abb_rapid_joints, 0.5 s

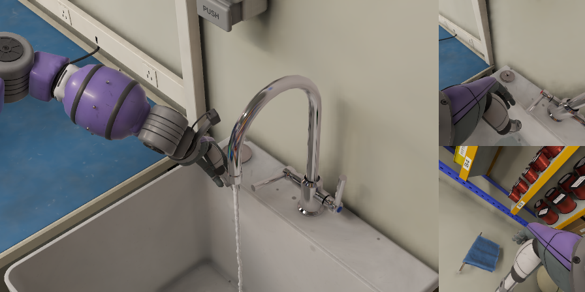R joints 56 15 -43 133 -11 -79 133, 521 30 1110, 62 78 -10, 75 -62 -21, 96, tips 15 -12 123, 21 106 124, 4 106 125, -13 107 122. L joints 57 97 -50 101 -122 61 -32, 436 594 942, 60 -6 -80, 35 -87 33, 33, tips 15 -23 125, 21 -71 125, 4 -71 125, -12 -72 122. Torso joints 431. Camera 722 -377 1923, -23 72 -66, 96 26 -5
T_ROB_R: MoveAbsJ [56.3,14.8,-42.9,133.0,-10.8,-78.7,132.9], vmax, fine, tool0;
T_ROB_R: g_MoveTo 96.0;
T_ROB_R: Set_thumb [14.9,-12.0,123.1];
T_ROB_R: Set_index [21.1,105.6,124.2];
T_ROB_R: Set_middle [3.9,106.3,125.3];
T_ROB_R: Set_ring [-12.6,106.7,121.6];
T_ROB_L: MoveAbsJ [57.4,97.4,-50.3,101.1,-122.3,61.0,-31.6], vmax, fine, tool0;
T_ROB_L: g_MoveTo 33.4;
T_ROB_L: Set_thumb [15.3,-22.9,124.5];
T_ROB_L: Set_index [21.0,-71.4,125.3];
T_ROB_L: Set_middle [4.1,-71.2,125.2];
T_ROB_L: Set_ring [-12.4,-72.0,121.6];
Set_torso [430.6];

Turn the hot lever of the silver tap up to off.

T_ROB_L: MoveAbsJ [57.2,93.2,-49.8,96.1,-120.9,59.2,-34.6], vmax, fine, tool0;
T_ROB_L: g_MoveTo 21.5;
T_ROB_L: Set_thumb [15.3,-28.9,124.5];
T_ROB_L: Set_index [21.0,-65.4,125.3];
T_ROB_L: Set_middle [4.1,-65.2,125.2];
T_ROB_L: Set_ring [-12.4,-65.5,121.7];
